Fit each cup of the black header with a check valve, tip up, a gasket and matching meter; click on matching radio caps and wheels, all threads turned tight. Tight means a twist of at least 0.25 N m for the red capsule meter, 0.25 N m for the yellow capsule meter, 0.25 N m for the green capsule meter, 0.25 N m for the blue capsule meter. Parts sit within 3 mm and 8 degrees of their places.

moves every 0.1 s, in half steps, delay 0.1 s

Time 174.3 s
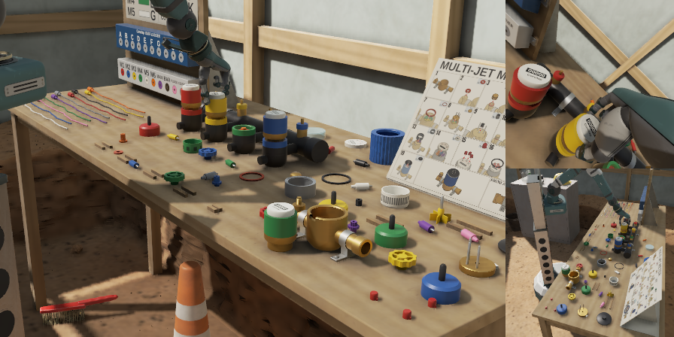C518 R477596686499600503577499564033t507514624i519578625m506545563e415476626

R505498494502508503500t519538490i503464489
R504500492504508505500
R504500492505510504500
R504500492505510504500t520539489i504465489
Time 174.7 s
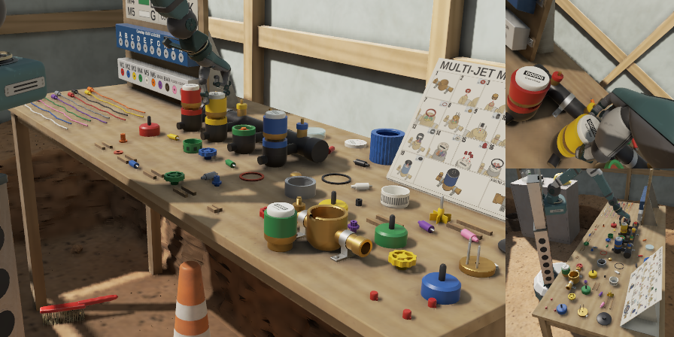C518 R476596686497600504579500561033t507513624i515578625m506545562e415476626

R504500492504508502500
R504500492504508502500t522539489
R506500491505510504500
R506500491504510505500
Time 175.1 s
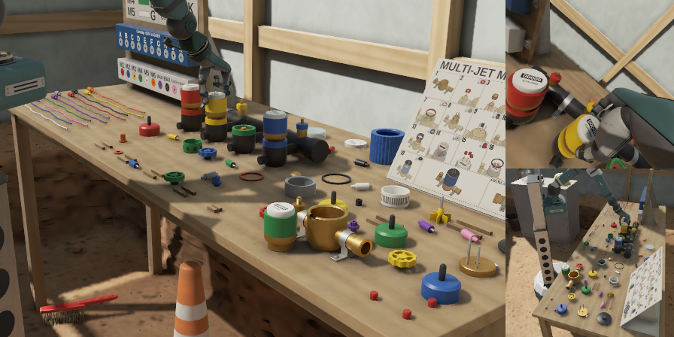C518 R476596686496600507581499559033t507514624i515578625m506545562e415476626

R498500501499498498500
Rt522539489
hold
hold
